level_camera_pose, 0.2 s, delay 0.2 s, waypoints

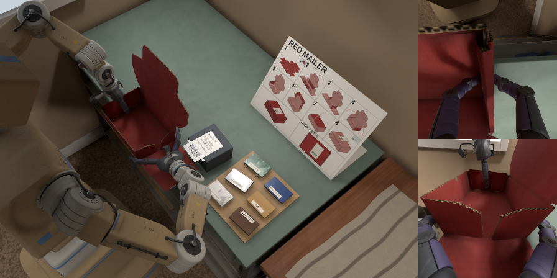R -199 1192 737, -59 24 77, 80 0 60, 126, tips 0 -97 131, 0 96 133. L -328 1199 904, 13 99 10, -60 0 80, 15, tips 0 14 144, 0 -17 145. Base. Camera 1985, 0 84 53, 100 0 0
R450798434441524577580500560126t500500500i500500500 L418800476513599510440500580015t500500500i500500500 B500500500

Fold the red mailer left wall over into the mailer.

Ri500500499 L418800476513599510440500580000t500489497i500517494
